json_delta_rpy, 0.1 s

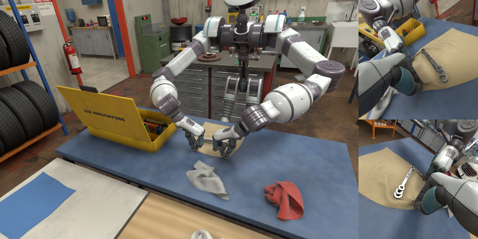R 811 -41 21, -1 0 -100, 0 100 0, 0, tips 21 49 153, 25 66 155, 9 54 87. L 811 103 21, 0 0 -100, -1 100 0, 0, tips 21 -45 154, 25 -64 155, 8 -54 88. Base. Camera 1564 294 668, -76 -41 -51, -44 89 -7

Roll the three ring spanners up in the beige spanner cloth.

{"right": {"position": {"x": -1.5, "y": -0.1, "z": 2.1}, "middle": {"middle_x": 0.0, "middle_y": 0.4, "middle_z": -2.5}}, "left": {"position": {"x": -1.4, "y": 0.4, "z": 3.1}}}
